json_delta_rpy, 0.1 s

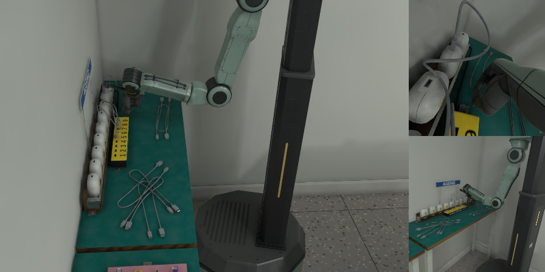R 556 14 17, 15 4 -99, 5 -100 -3, 0, tips 22 48 129, 25 63 131, 8 54 76, -13 52 68. Base. Camera -9 1732 1114, 11 -82 -56, -99 -16 4

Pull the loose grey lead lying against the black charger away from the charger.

{"arm": {"position": {"x": -5.9, "y": 1.1, "z": 1.0}, "rotation": {"roll": 0.5, "pitch": 0.0, "yaw": 1.5}}}
